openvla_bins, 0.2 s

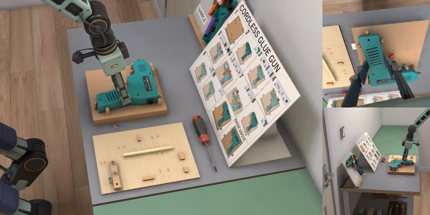R -115 -48 1382, 17 61 77, -38 -69 62, 49. Base. Camera 1880, 3 -68 -73

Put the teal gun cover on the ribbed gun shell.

128 128 128 127 128 128 118 128 128 128
